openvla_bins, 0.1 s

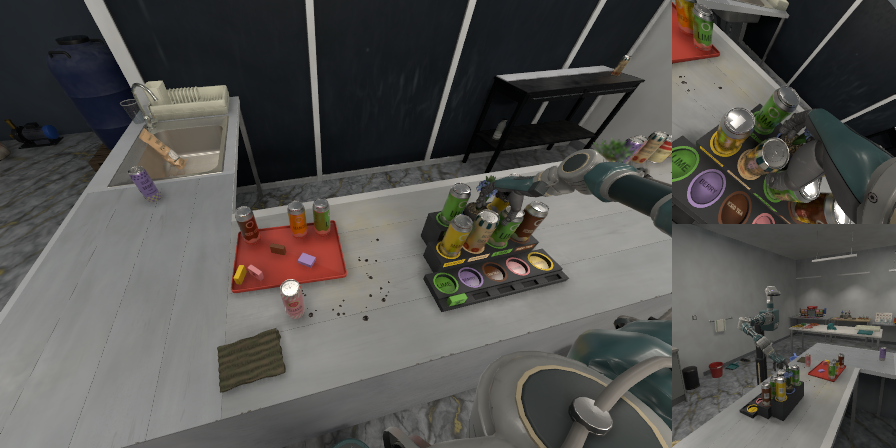R 440 -35 722, -4 69 72, -43 -66 61, 66, tips 15 6 125, 24 87 126, 7 87 125, -10 41 65, -22 39 60. Base. Head -28 46. Camera 718, 0 -69 -72

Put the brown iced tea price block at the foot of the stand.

128 122 121 126 129 127 175 128 128 128 128 128 128 128 128 128 128 128 128 128 128 128 128 128 128 128 128
